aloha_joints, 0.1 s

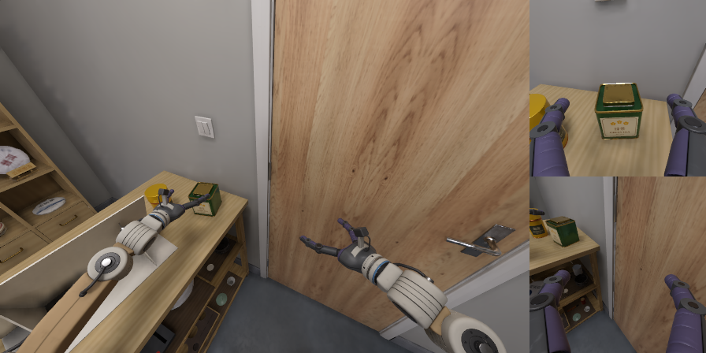R joints -12 27 -14 132 -15 -38 119, 417 -177 1044, 84 41 -34, 44 -90 0, 125, tips 0 -71 146, 0 71 147. L joints 11 25 -14 97 -6 -26 119, 585 289 1031, 95 -16 -26, -16 -99 0, 126, tips 0 73 146, 0 -73 147. Torso joints 613. Base. Head 0 38. Camera 101 0 1496, 79 0 -62, 0 -100 0
[0.196, 0.434, -0.253, 1.696, -0.105, -0.461, 2.070, 1.00, 0.000, 0.073, 0.146, 0.000, -0.073, 0.147, -0.210, 0.478, -0.246, 2.301, -0.260, -0.659, 2.081, 0.99, 0.000, -0.071, 0.146, 0.000, 0.071, 0.147, 0.613, 0.000, 0.000, 0.000, 0.001, 0.662]

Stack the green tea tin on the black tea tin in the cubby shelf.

[0.206, 0.425, -0.259, 1.673, -0.101, -0.451, 2.062, 1.00, 0.000, 0.072, 0.146, 0.000, -0.072, 0.147, -0.209, 0.478, -0.246, 2.300, -0.261, -0.659, 2.082, 0.99, 0.000, -0.071, 0.146, 0.000, 0.071, 0.147, 0.613, 0.000, 0.000, 0.000, 0.001, 0.662]
